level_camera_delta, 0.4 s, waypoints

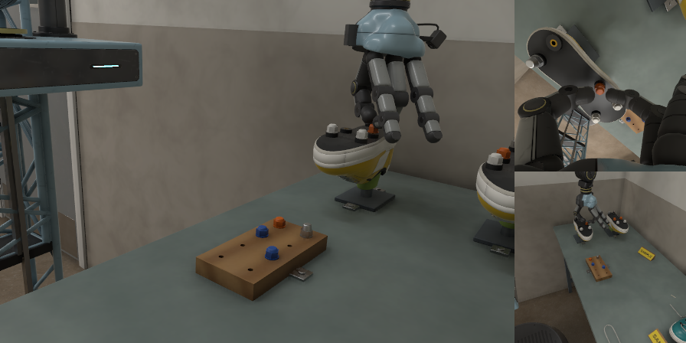R 199 124 700, 1 100 -1, 18 -1 -98, 15, tips 0 -20 158, 30 122 159, 0 18 160, -30 121 160. Camera 1083, 2 30 96, 100 -6 0

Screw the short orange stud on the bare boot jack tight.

R501503500500409500500t500500500i500503498m500500500r500504496
